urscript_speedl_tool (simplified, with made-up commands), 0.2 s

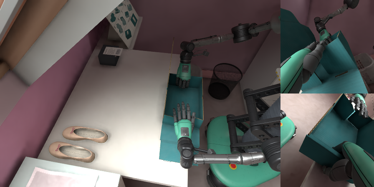R 250 821 718, 8 99 11, -17 12 -98, 5, tips 16 44 123, 21 64 124, 4 65 124, -12 67 121, -28 64 109. L 207 819 449, 12 78 61, -1 61 -79, 28, tips 51 -105 74, 27 -143 97, 4 -153 102, -18 -145 98, -40 -123 85. Base. Camera 1539, -1 78 62, 100 2 0

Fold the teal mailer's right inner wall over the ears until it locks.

right: speedl(in_tool([-0.004, 0.005, -0.021, 0.48, -0.29, 0.06]), a=5)
right: rq_move(255)
right: set_thumb([0.002, 0.005, -0.002])
right: set_index([0.000, 0.000, 0.000])
right: set_middle([0.000, 0.000, 0.000])
right: set_ring([0.000, 0.000, 0.000])
right: set_little([0.000, 0.000, 0.000])
left: speedl(in_tool([0.000, 0.000, 0.000, 0.00, 0.00, 0.00]), a=5)
left: rq_move(180)
left: set_thumb([0.000, 0.000, 0.000])
left: set_index([0.000, 0.000, 0.000])
left: set_middle([0.000, 0.000, 0.000])
left: set_ring([0.000, 0.000, 0.000])
left: set_little([0.000, 0.000, 0.000])
set_base([0.000, 0.000, 0.00])
